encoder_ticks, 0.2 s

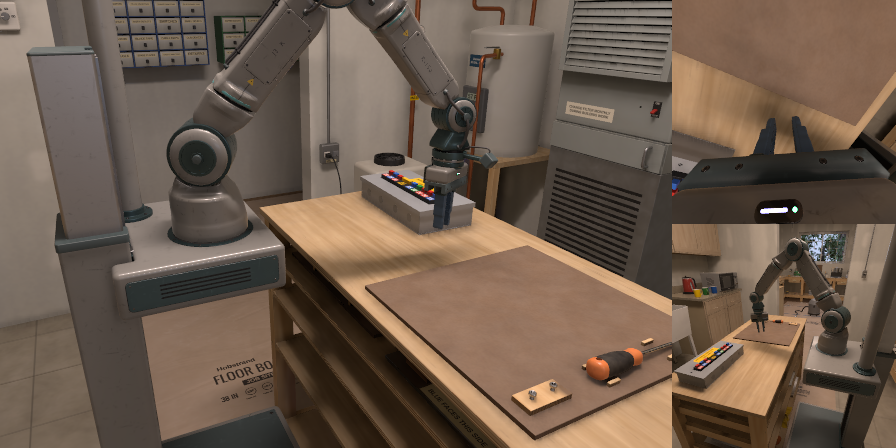R joints 22 34 10 108 -12 43 56, 520 -128 107, -7 -4 -100, -86 -50 8, 22. Torso joints 529. Base. Camera -120 -970 521, 39 84 -38, 91 -42 0
2293,2429,2156,3273,1907,2538,2680,22,529,0,0,2048

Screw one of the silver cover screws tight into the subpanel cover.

2403,2430,2174,3271,1881,2527,2526,22,529,0,0,2048
